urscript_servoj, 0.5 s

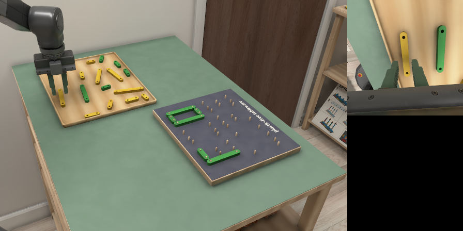R joints -23 49 77 0 54 -25, 595 159 45, 0 0 -100, 74 -67 0, 24. Torso joints 470. Base. Camera -85 -585 654, 72 36 -59, 47 -88 3
servoj([-0.4035, 0.8526, 1.3458, 0.0050, 0.9428, -0.4369])
rq_move(199)
set_torso([0.470])
set_base([0.000, 0.000, 0.0000])

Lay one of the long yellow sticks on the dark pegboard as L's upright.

servoj([-0.4046, 0.8720, 1.3501, 0.0046, 0.9194, -0.4362])
set_base([0.000, 0.000, -0.0001])
